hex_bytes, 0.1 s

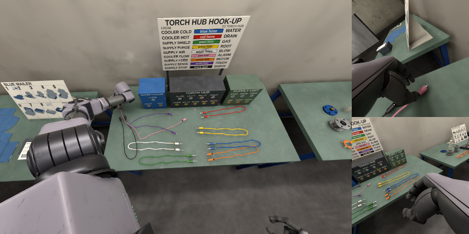R 351 598 -131, -58 72 38, 67 14 73, 22, tips 15 29 124, 22 66 125, 5 66 125, -11 40 66, -27 38 60. L -448 825 539, -3 100 7, 97 2 26, 23, tips 15 -28 124, 22 -65 125, 5 -66 125, -11 -40 66, -27 -38 59. Base. Head 58 62. Camera 876, 0 88 47, 100 0 0

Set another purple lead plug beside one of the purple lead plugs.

800800800800800800C53800800800800800800800800800800800800800800800800817780800800800C35800800800800800800800800800800800800800800800800800800800800
